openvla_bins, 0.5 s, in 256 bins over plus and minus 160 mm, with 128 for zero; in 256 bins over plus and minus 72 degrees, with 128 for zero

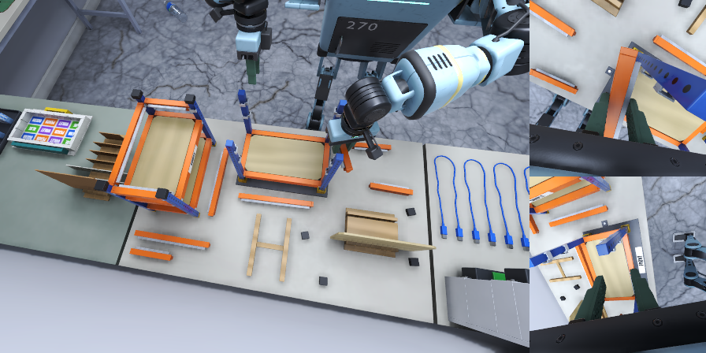R -29 -270 636, 1 53 85, 17 -84 52, 36. L 216 -81 679, 5 34 94, -99 15 0, 25. Base. Camera 834, -5 -34 -94

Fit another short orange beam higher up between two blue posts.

128 128 128 128 128 128 83 126 116 135 128 129 134 0 128 128 128
